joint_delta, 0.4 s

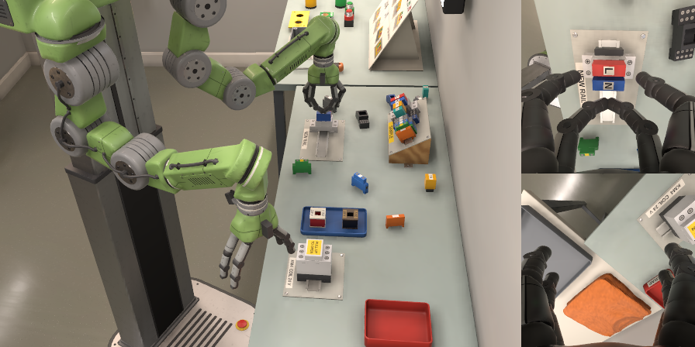R joints 1 -19 86 48 114 154 43, 486 -206 193, 0 0 -100, 35 94 0, 126, tips 18 -74 147, 18 74 147, -18 74 147, -18 -74 147. L joints 62 -19 53 78 61 -149 -156, 256 519 95, 0 0 -100, 91 40 0, 63, tips 18 40 147, 18 -40 146, -18 -4 145, -18 5 145. Torso joints 802. Base. Camera 1037 -947 1142, -46 64 -62, 84 53 -7

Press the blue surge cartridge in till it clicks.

Rr500500500 L521534458495475530454500t500500500i500500500m500539470r500461469 B500500500
